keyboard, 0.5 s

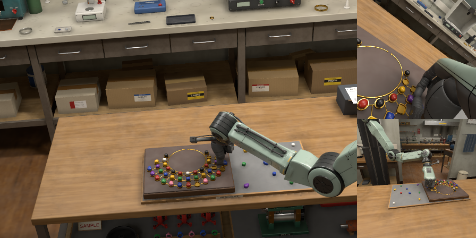R 57 1168 1473, 0 100 0, 6 0 100, 0, tips 23 47 127, 26 63 129, 8 52 82, -14 49 73. Camera 1216, -4 56 83, 100 7 0

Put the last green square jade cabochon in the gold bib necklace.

> d70 f15 w13 e12 z7 thumb 0 -5 2 index -1 7 0 middle 0 0 4 ring 0 0 4
